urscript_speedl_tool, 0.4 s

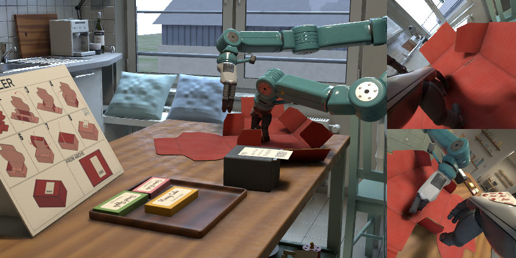R 110 306 1756, -7 100 1, -6 1 -100, 37, tips 15 21 125, 21 72 125, 4 73 125. L 209 404 1701, -1 100 1, 24 1 -97, 28, tips 16 -17 106, 16 -76 107, 6 -43 74. Base. Camera 1253, 0 21 98, 100 0 0

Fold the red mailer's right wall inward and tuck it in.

speedl(in_tool([0.005, 0.002, 0.055, 0.00, 0.00, 0.00]), a=5) # right
rq_move(187) # right
set_thumb([-0.001, 0.015, -0.003]) # right
set_index([0.000, -0.012, 0.000]) # right
set_middle([0.001, -0.013, -0.001]) # right
speedl(in_tool([0.010, 0.004, -0.063, 0.00, 0.00, 0.00]), a=5) # left
rq_move(182) # left
set_thumb([0.000, 0.000, 0.000]) # left
set_index([0.000, 0.000, 0.000]) # left
set_middle([0.000, 0.000, 0.000]) # left
set_base([0.000, 0.000, 0.000])
